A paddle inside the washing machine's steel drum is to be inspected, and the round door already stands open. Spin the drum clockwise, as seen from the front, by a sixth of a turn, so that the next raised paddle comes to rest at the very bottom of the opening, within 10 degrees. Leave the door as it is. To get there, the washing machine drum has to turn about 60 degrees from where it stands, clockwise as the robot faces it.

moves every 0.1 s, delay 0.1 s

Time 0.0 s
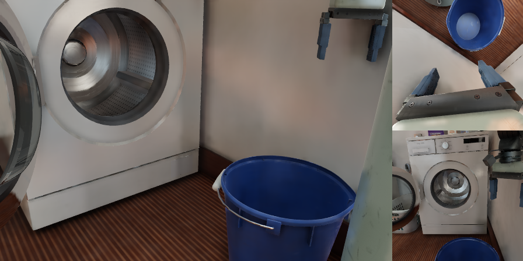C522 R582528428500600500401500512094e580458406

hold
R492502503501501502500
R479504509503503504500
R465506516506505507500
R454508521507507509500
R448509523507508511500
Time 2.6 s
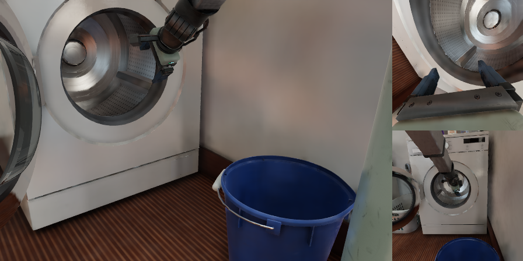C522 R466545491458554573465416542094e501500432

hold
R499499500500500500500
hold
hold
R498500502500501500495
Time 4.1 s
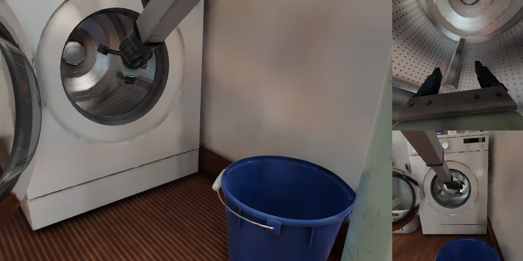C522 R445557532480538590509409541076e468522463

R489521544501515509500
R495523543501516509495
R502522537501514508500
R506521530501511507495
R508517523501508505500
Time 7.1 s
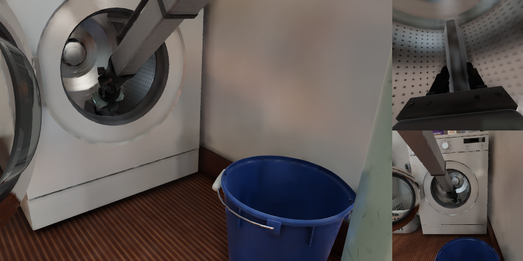C522 R417598536465568564580485559043e449545482

R487504491497502508500
R492503495498502505540
R494503496498501503540
R496503498499501502540
R498503500500501501540
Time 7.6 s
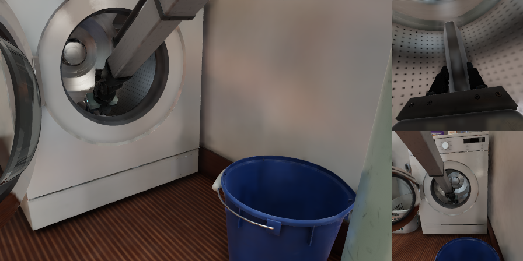C522 R412599532460567562582496558053e448546480

R500500501500501500540
R501500500500500500500
hold
hold
hold
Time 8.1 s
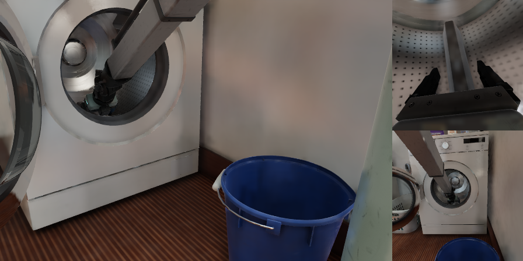C522 R412599532459567562582496558093e448546480

hold
R504490498
R509479495500501499500
R516468490500501498500
R521462486
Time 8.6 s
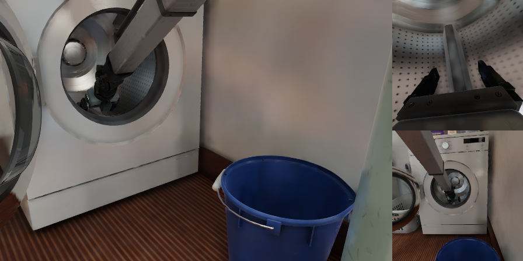C522 R416590530461568562582495557093e451538477

R526464479500501499500
R529469474
R531473471
R531477469
R532480467
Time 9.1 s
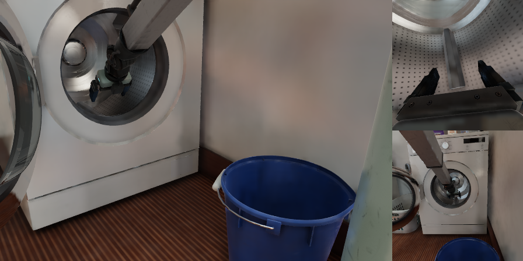C522 R431574515462568563583494556093e466521462

R531482467501500501500
R533483466
R533486465
R532486465
R533487465
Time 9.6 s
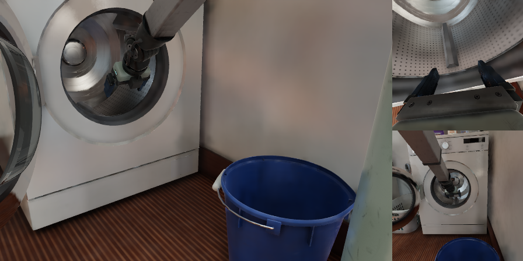C522 R449565496461567563583494556093e483512442

R533488465
R533489466
R526491473
R518493480
R509497490
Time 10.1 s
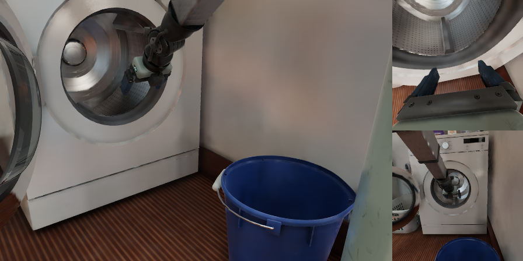C522 R463559479461567563583494556093e497506426

hold
hold
R500500500
hold
hold
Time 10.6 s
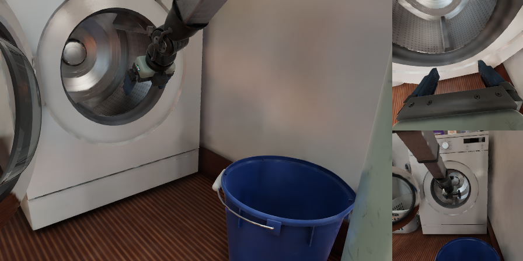C522 R464559478462567563583494556093e498506425

hold
hold
hold
hold
hold
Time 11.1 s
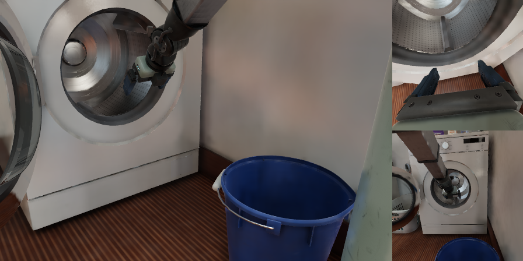C522 R464559478462567563583494556093e498506425

done
